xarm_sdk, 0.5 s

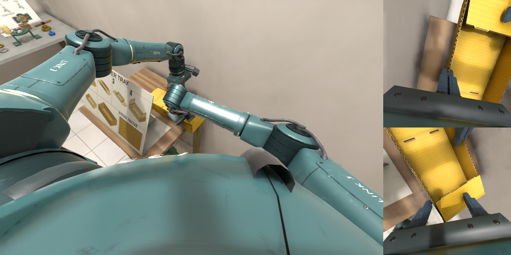R 447 182 61, 40 0 -92, 81 -47 35, 76. L 578 266 43, -4 -15 -99, -97 24 0, 2. Base. Head 22 56. Camera 92 25 554, 52 21 -83, 37 -93 0
right.set_servo_cartesian([446.5, 182.4, 60.6, 158.9, -11.1, 63.9])
right.set_gripper_position(590)
left.set_servo_cartesian([577.7, 266.4, 43.0, 179.8, -8.7, -104.1])
left.set_gripper_position(14)
base.move(0.0, 0.0, 0.0)
head.move(21.8, 56.1)

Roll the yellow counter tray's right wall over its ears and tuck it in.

right.set_servo_cartesian([445.5, 169.1, 33.9, 168.7, 0.3, 75.6])
left.set_servo_cartesian([573.2, 266.3, 28.0, 178.8, -8.6, -103.9])
left.set_gripper_position(8)
base.move(0.1, 0.0, 0.0)
